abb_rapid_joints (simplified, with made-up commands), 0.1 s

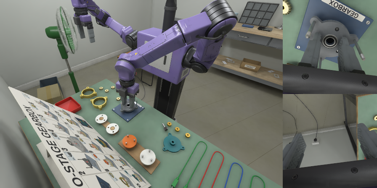R joints 166 72 51 112 6 -153 103, 363 -349 241, 0 0 -100, 0 100 0, 94. L joints 145 13 39 107 -20 -66 85, 448 74 42, 0 0 -100, -26 97 0, 33. Torso joints 630. Camera 770 424 501, -59 -49 -64, -66 75 3
T_ROB_R: MoveAbsJ [165.7,72.4,51.0,111.6,5.9,-152.6,102.8], v10, fine, tool0;
T_ROB_R: g_MoveTo 94.0;
T_ROB_L: MoveAbsJ [144.8,13.0,39.3,107.5,-19.5,-66.0,85.0], v10, fine, tool0;
T_ROB_L: g_MoveTo 33.1;
Set_torso [629.8];

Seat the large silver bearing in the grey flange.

T_ROB_R: MoveAbsJ [165.8,72.5,51.0,111.7,5.9,-152.7,102.9], v10, fine, tool0;
T_ROB_L: MoveAbsJ [146.4,13.5,40.0,106.9,-17.5,-68.5,85.1], v80, fine, tool0;
